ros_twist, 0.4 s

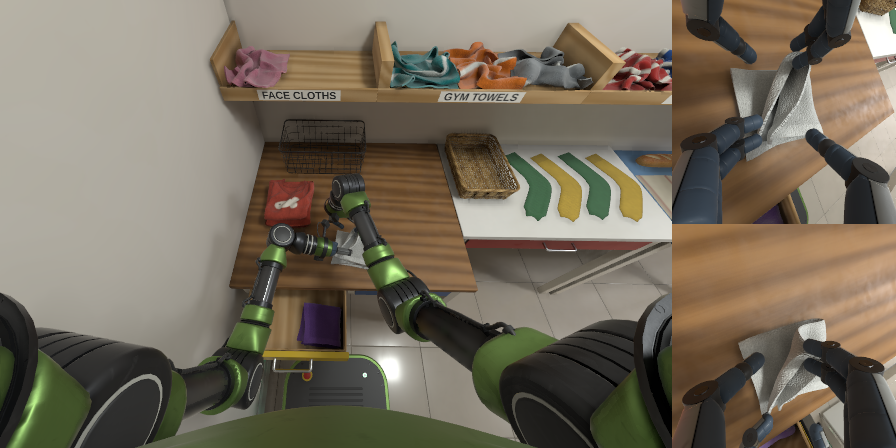R 598 -47 853, -1 -34 -94, -26 -91 33, 42, tips 0 -30 146, 12 29 147, -12 29 147. L 503 -18 853, 32 -54 -78, -44 -81 38, 46, tips 0 32 145, 12 -31 147, -12 -31 146. Base. Head 0 57. Camera 104 0 1639, 54 0 -84, 0 -100 0

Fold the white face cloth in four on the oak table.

right_twist: {linear: {x: 0.004, y: 0.035, z: -0.009}, angular: {x: 0.00, y: 0.00, z: 0.00}}
right_gripper: {position: 0.027}
right_thumb: {thumb_x: 0.000, thumb_y: 0.018, thumb_z: -0.005}
right_index: {index_x: 0.000, index_y: -0.013, index_z: -0.003}
right_middle: {middle_x: 0.000, middle_y: -0.013, middle_z: -0.003}
left_twist: {linear: {x: -0.006, y: 0.051, z: 0.012}, angular: {x: 0.00, y: 0.00, z: 0.00}}
left_gripper: {position: 0.046}
left_thumb: {thumb_x: 0.000, thumb_y: 0.000, thumb_z: 0.000}
left_index: {index_x: 0.000, index_y: 0.000, index_z: 0.000}
left_middle: {middle_x: 0.000, middle_y: 0.000, middle_z: 0.000}
cmd_vel: {linear: {x: 0.000, y: 0.000}, angular: {z: 0.000}}
head: {pan: 0.00, tilt: 0.00}
